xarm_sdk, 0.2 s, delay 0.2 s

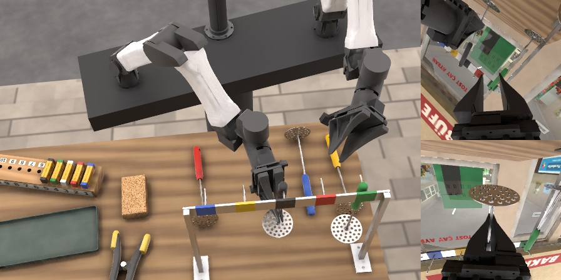R 634 -45 139, 100 -2 3, 2 100 2, 4. L 559 111 213, 81 -58 -6, 41 64 -65, 32. Camera 1116 -246 1228, -55 8 -83, 26 96 -8
right.set_servo_cartesian([634.1, -44.9, 139.1, 37.3, 88.1, 36.4])
right.set_gripper_position(46)
left.set_servo_cartesian([558.7, 110.6, 213.1, -95.3, 49.0, -129.4])
left.set_gripper_position(361)

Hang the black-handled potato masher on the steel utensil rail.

right.set_servo_cartesian([641.6, -44.4, 138.0, 23.2, 87.3, 22.7])
right.set_gripper_position(0)
left.set_servo_cartesian([558.6, 110.6, 213.1, -95.2, 49.0, -129.4])
left.set_gripper_position(356)
